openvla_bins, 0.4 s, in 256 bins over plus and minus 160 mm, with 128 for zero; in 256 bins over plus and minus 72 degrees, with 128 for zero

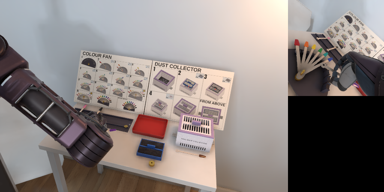R -215 163 952, -7 75 66, 0 -66 75, 0, tips 15 30 89, 16 46 92, 6 37 53, -8 34 48, -17 32 45. Base. Camera 722, 5 -84 -55

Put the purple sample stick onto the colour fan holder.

112 129 125 133 90 105 0 128 128 128 128 128 128 128 128 128 128 128 128 128 128 128 128 128 128
